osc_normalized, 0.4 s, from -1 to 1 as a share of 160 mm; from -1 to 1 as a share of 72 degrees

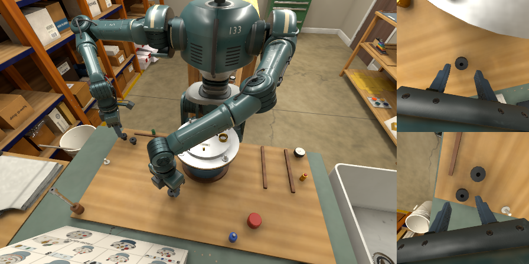R 276 -392 78, 1 0 -100, 87 49 1, 49. L 508 -96 78, 0 0 -100, 51 86 1, 49. Base. Camera 774 51 676, -67 -12 -74, -16 99 -1

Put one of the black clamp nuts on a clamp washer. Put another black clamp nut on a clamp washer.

[-0.002, 0.007, -0.013, 0.000, 0.000, 0.007, 0.30, -0.006, 0.002, -0.019, 0.000, 0.000, 0.000, 0.30, 0.000, 0.000, 0.000]
